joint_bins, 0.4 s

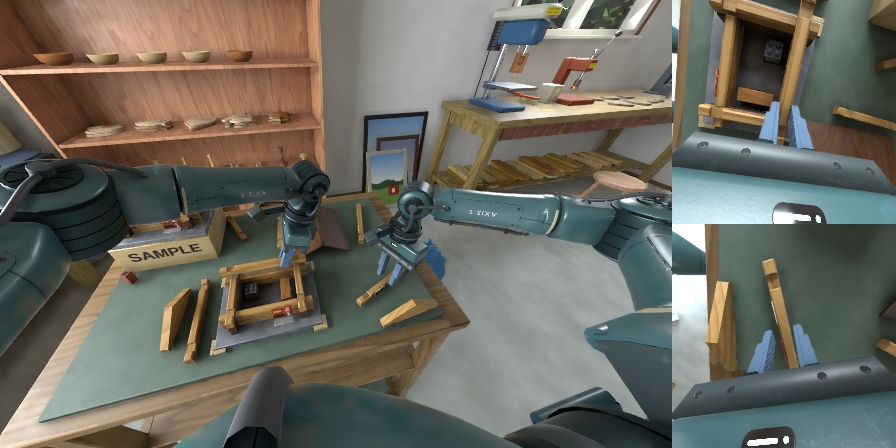R joints 76 59 -88 110 -91 79 -64, 408 -228 52, -7 16 -98, 91 41 0, 27. L joints 96 -2 -107 70 -86 95 159, 482 8 97, 0 35 -94, 100 0 0, 14. Torso joints 362. Base. Camera 112 -21 499, 74 -19 -64, -25 -97 0

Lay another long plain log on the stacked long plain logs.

121 126 125 124 122 121 127 63 125 129 127 127 126 124 127 22 128 128 128 128
